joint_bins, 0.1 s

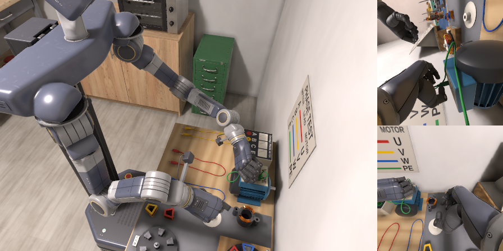R joints 36 22 -20 114 31 -88 30, 508 -221 1008, 20 54 -82, 94 -34 0, 9, tips 17 30 106, 18 64 108, 6 44 74, -10 41 66, -21 39 60. L joints 13 45 -55 70 70 -30 -107, 646 -83 973, 87 -26 -42, 25 97 -8, 11, tips 18 -29 107, 18 -66 108, 6 -44 74, -10 -40 66, -21 -39 59. Torso joints 612. Base. Camera 498 -592 1743, -14 66 -74, 97 23 1

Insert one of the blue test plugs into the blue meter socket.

128 128 128 128 128 128 128 24 128 128 128 128 128 128 128 128 128 128 128 128 128 128 128 129 135 130 140 113 109 157 25 128 128 128 128 128 128 128 128 128 128 128 128 128 128 128 128 128 128 128
